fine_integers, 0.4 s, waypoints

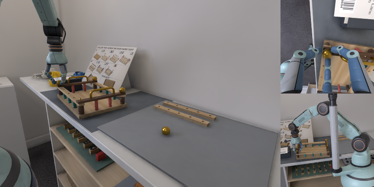R 316 486 90, 0 1 -100, 89 -45 0, 29, tips 0 -24 146, 21 8 146, -18 12 146. Base. Camera 33 -362 284, 69 66 -30, 70 -71 3
31581,48632,8955,-26683,-16478,-8,2897,0,-2365,14647,2075,831,14598,-1751,1240,14607,0,0,0

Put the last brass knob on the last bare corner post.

31733,47770,11470,-26542,-16704,-9,3293,0,-2465,14647,2205,1255,14596,-2102,1268,14604,-21,-18,0
